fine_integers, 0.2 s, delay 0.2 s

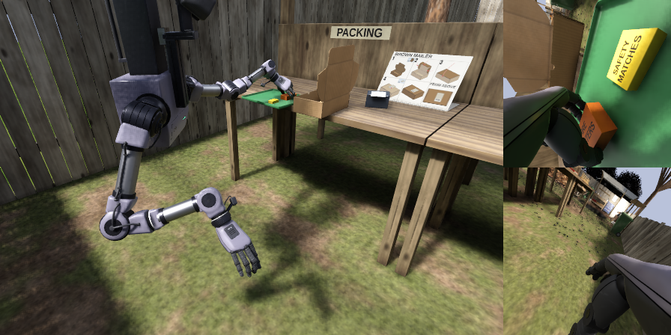R 364 -408 649, 7 0 -100, 74 -68 5, 96, tips 15 -12 123, 26 105 124, 5 106 125, -16 106 122, -40 102 103. L 568 765 876, 41 51 -76, -70 71 9, 55, tips 15 -11 124, 24 -86 124, 5 -78 125, -11 -40 63, -27 -38 57. Base. Camera 447 -1046 1332, -6 88 -48, 100 6 -3
36359,-40805,64881,28499,12555,1090,9600,1503,-1207,12306,2592,10543,12443,500,10634,12532,-1610,10619,12174,-3972,10203,10318,56833,76546,87603,-9022,23121,4549,5511,1533,-1145,12417,2404,-8552,12434,500,-7759,12528,-1140,-4043,6309,-2716,-3794,5687,0,0,0

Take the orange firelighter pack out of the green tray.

36040,-40968,64867,28499,12555,1054,9600,1499,-1201,12307,2591,10539,12445,500,10631,12533,-1610,10615,12175,-3972,10200,10320,57772,74521,91962,-9532,23548,4942,3658,1557,-2509,12318,2345,-7745,12570,500,-6692,12328,-1144,-4046,5832,-2718,-3794,5389,8,13,7
